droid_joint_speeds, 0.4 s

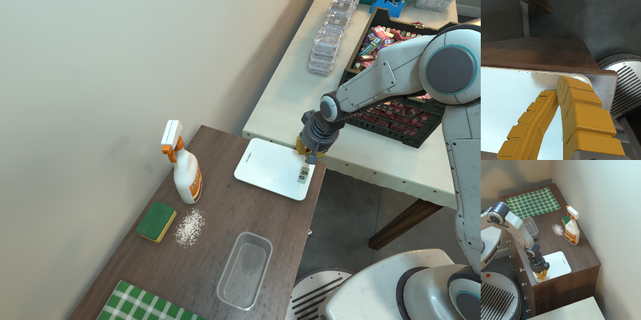R joints -2 40 109 19 30, 518 17 37, 20 1 -98, -46 -88 -10, 1. Torso joints 511. Camera 158 366 668, 54 -20 -82, -38 -93 -2

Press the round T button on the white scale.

[0.00, 0.02, 0.01, -0.03, 0.00, 0.99, 0.000]
